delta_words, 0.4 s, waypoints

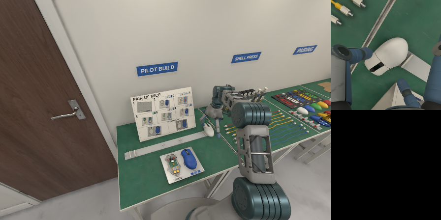R 313 642 612, 0 100 0, -99 0 -13, 75, tips 0 -47 158, 124 0 138, 0 47 158, -124 0 138. Base. Camera 708, 0 64 76, 100 0 0

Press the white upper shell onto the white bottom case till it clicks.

R right 1 down 19 away 1 cw 1 close 2t500501500i501500500m500499500r500500500 B500500500
